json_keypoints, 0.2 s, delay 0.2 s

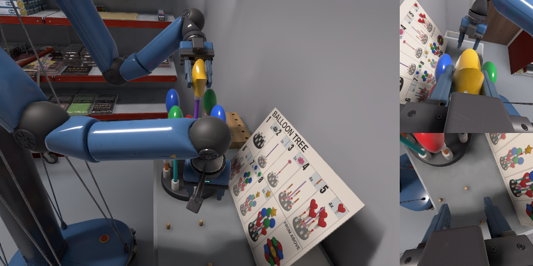R 607 -125 180, -2 35 -94, 100 8 0, 58. L 543 83 380, 26 -77 -57, -95 -33 1, 44. Base. Camera 644 -562 622, -12 84 -53, 98 17 6
{"right": {"points": [609.9, -166.9, 292.0, 567.8, -128.1, 179.5, 646.0, -121.9, 179.7]}, "left": {"points": [511.6, 176.4, 449.2, 513.0, 73.0, 380.5, 573.5, 93.9, 380.1]}, "base": [0.0, 0.0, 0.000]}

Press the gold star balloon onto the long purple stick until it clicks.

{"right": {"points": [609.6, -166.9, 292.1, 567.5, -128.1, 179.6, 645.8, -121.9, 179.8]}, "left": {"points": [502.5, 175.2, 433.8, 507.3, 73.0, 364.9, 561.1, 91.5, 364.7]}, "base": [-0.1, 0.0, 0.000]}
